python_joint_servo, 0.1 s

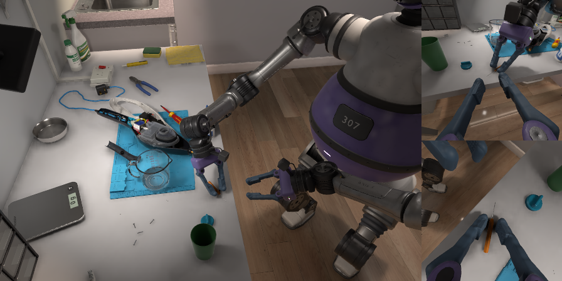R joints 36 24 -28 81 -114 87 -61, 549 -166 18, 4 55 -83, 100 -8 0, 18. L joints 75 20 -115 104 -16 -42 -62, 492 -75 64, 64 -67 -38, -62 -74 26, 28. Torso joints 134. Camera 934 297 800, -45 -57 -69, -78 62 -1
right.servo_j([0.626, 0.421, -0.491, 1.405, -1.994, 1.526, -1.063])
right.gripper.move(0.018)
left.servo_j([1.313, 0.345, -2.004, 1.822, -0.274, -0.738, -1.074])
left.gripper.move(0.028)
torso.move(0.134)

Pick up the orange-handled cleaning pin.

right.servo_j([0.624, 0.420, -0.493, 1.400, -1.994, 1.523, -1.067])
right.gripper.move(0.009)
left.servo_j([1.312, 0.345, -2.004, 1.821, -0.274, -0.737, -1.074])
